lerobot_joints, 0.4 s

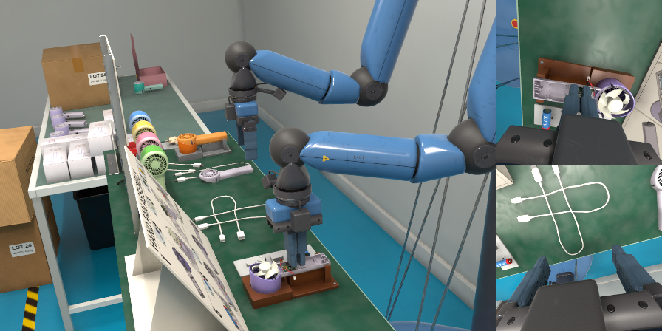R joints 4 10 105 0 -115 -4, 482 -242 931, 0 0 -100, 0 -100 0, 94. L joints -16 6 92 -3 -99 111, 461 121 833, 0 5 -100, 99 11 0, 6. Torso joints 742. Base. Camera 675 946 1398, -15 -91 -39, -98 19 -6
{"right_j1.pos": 3.8, "right_j2.pos": 9.9, "right_j3.pos": 104.8, "right_j4.pos": 0.0, "right_j5.pos": -114.7, "right_j6.pos": -3.7, "right_grip.pos": 100, "left_j1.pos": -15.5, "left_j2.pos": 6.3, "left_j3.pos": 91.6, "left_j4.pos": -3.0, "left_j5.pos": -98.9, "left_j6.pos": 111.2, "left_grip.pos": 7, "t1.pos": 741.9, "forward.pos": 0.0, "left.pos": 0.0, "turn_left.pos": 0.0}

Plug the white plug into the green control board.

{"right_j1.pos": 3.8, "right_j2.pos": 9.9, "right_j3.pos": 104.8, "right_j4.pos": 0.0, "right_j5.pos": -114.7, "right_j6.pos": -3.8, "right_grip.pos": 100, "left_j1.pos": -14.9, "left_j2.pos": 7.8, "left_j3.pos": 88.6, "left_j4.pos": -10.2, "left_j5.pos": -99.9, "left_j6.pos": 109.5, "left_grip.pos": 12, "t1.pos": 741.9, "forward.pos": -0.1, "left.pos": 0.2, "turn_left.pos": 0.0}
